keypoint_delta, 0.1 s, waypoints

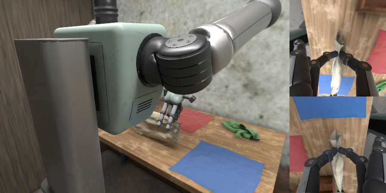R 126 360 738, -1 100 0, -66 -1 -76, 0, tips 0 -10 143, 23 89 140, 0 8 144, -23 87 141. L -41 361 886, -1 100 1, 65 0 76, 0, tips 0 11 143, 23 -85 143, 0 -6 143, -23 -78 145. Base. Camera 520, -1 32 95, 100 2 0

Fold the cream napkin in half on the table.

R499494498503500504498500497t500516492i500501500m500475486r500502499 L500493498503500504497500497t500484493i500495497m500523487r500499500 B500500500
